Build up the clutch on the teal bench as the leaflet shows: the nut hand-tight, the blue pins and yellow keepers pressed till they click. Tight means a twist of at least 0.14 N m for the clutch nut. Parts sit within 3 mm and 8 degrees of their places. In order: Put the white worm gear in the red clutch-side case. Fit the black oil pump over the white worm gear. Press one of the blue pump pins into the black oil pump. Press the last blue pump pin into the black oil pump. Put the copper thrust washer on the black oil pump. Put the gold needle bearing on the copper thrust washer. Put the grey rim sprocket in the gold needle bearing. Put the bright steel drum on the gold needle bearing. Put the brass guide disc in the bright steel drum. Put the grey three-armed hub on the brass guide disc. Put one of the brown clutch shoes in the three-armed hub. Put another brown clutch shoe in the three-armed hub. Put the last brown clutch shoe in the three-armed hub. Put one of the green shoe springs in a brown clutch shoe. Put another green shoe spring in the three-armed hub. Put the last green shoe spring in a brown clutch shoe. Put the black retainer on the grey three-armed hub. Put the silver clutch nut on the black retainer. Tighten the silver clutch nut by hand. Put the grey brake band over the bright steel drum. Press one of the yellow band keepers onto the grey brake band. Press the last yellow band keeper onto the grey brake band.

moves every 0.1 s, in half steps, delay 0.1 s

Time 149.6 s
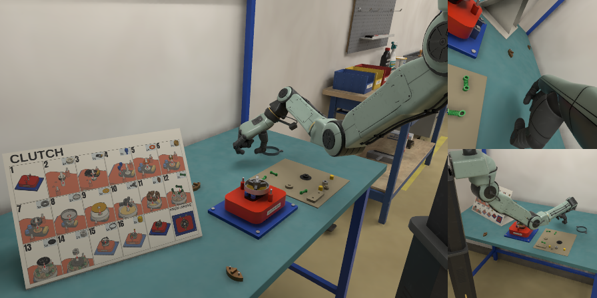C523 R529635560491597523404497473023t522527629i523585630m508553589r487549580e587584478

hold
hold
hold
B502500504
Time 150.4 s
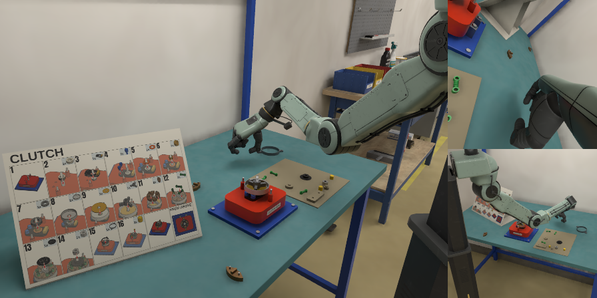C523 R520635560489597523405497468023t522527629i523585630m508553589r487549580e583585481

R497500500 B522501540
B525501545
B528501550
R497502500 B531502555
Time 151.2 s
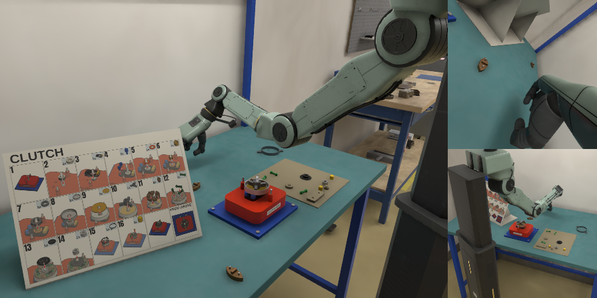C523 R463635547482597518421497439023t522527629i523585630m508553589r487549580e548584493

R500500500 B536502566
B536502566
B535502563
B534502561
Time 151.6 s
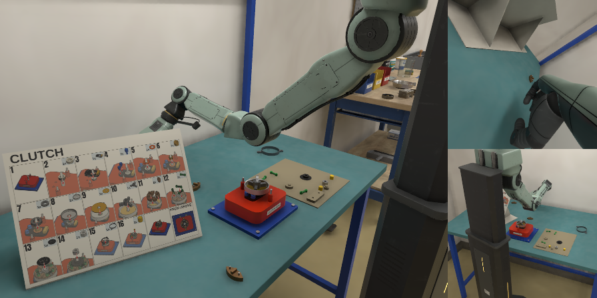C523 R431635530479597513436497423023t522527629i523585630m508553589r487549580e525584494

B533502558
B530502554
B527502549
B524501542
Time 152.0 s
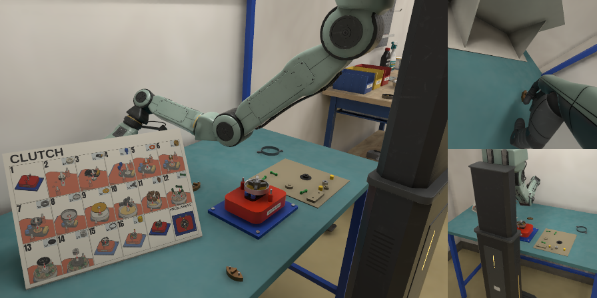C523 R408635510477597510450497413023t522527629i523585630m508553589r487549580e507584492

R503498500 B521501536
B518501531
B514501525
B509501517
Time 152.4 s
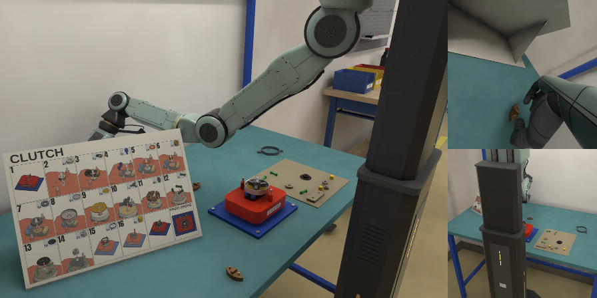C523 R396635498476597507459497409023t522527629i523585630m508553589r487549580e496584489

R501498502500502500500 B505501509
hold
hold
hold
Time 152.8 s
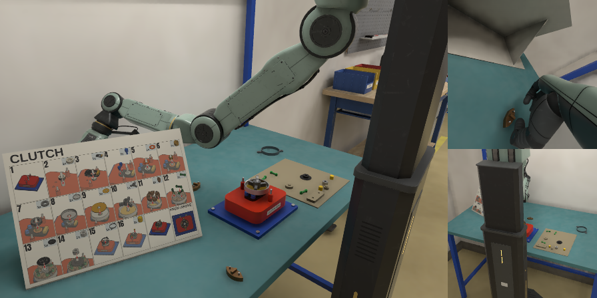C523 R394635496476597507459497409023t522527629i523585630m508553589r487549580e494584489

hold
R501510504 B500500500
R502518509
R503518510500502500500
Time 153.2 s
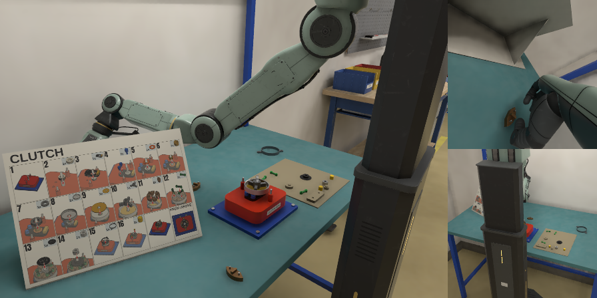C523 R394636497476597507459497409023t522527629i523585630m508553589r487549580e495584489

R504512507
R503506503
R500502500
hold
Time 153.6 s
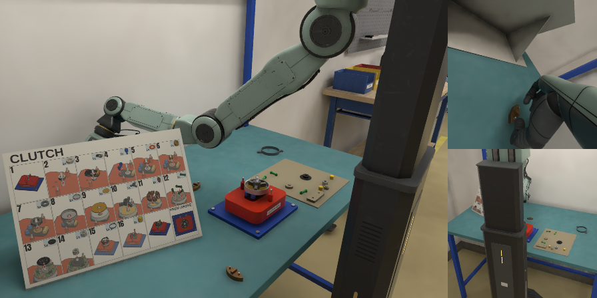C523 R395639498476597508458497409023t522527629i523585630m508553589r487549580e495585490

hold
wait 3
R499510496500498500500
R496518493
R498518494500498500500
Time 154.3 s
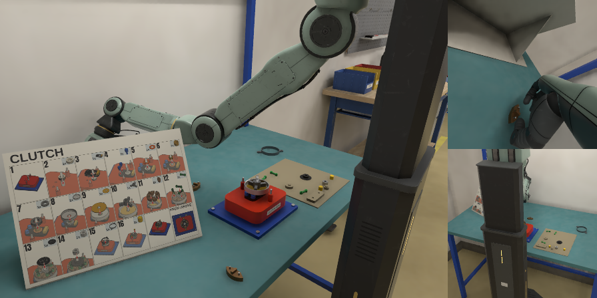C523 R395640498477597507459497409023t522527629i523585630m508553589r487549580e495584489

R499514498
R500510500
hold
hold
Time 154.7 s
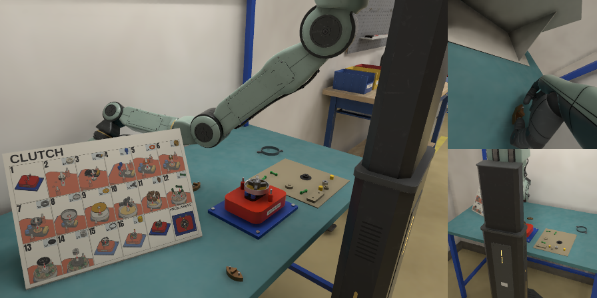C523 R394643497476597507460497408023t522527629i523585630m508553589r487549580e494584489

Rt500502500i500498500
Rt500505500i500495500
hold
Ri501495500
Ri501495500
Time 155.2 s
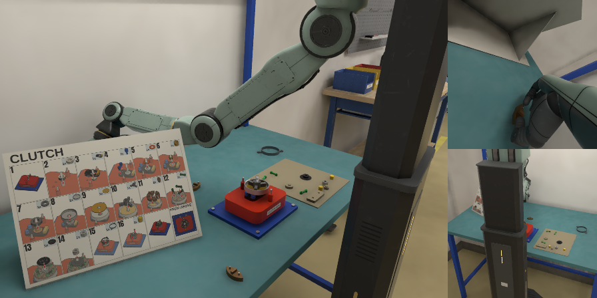C523 R394643497476597507460497408017t522531629i523581630m508553589r487549580e494584489

Rt500501500i501495500
Rt500502500i500495500
Rt500500499i500499499
Rt501504498i501496498m500500498r500500498
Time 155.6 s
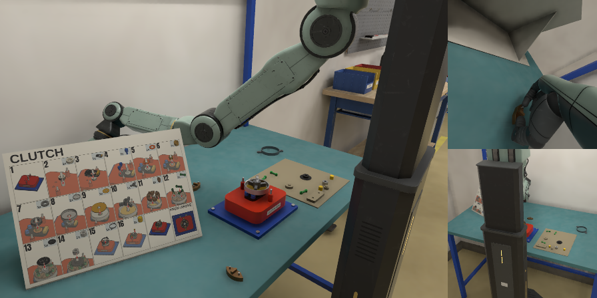C523 R394643497476597507460497409014t522532629i523577631m508553589r487549580e494584489

Rt501508497i502492496m500500496r500500496
Rt501509497
Rt500510496i501489495m500500496r500500496
Rm500500496r500500497
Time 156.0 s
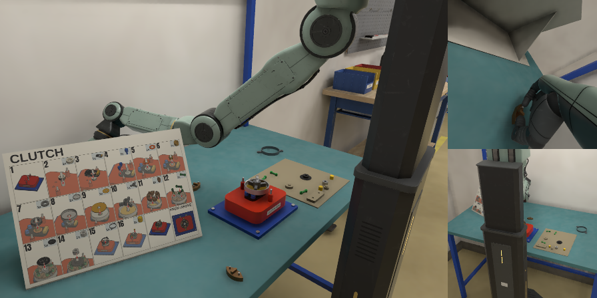C523 R394643497476597507460497409013t523533629i524577631m508553585r487549575e494584489

Rm500500496r500500497
Rm500500496r500501497
R500498500
R500492500m500500496r500501497
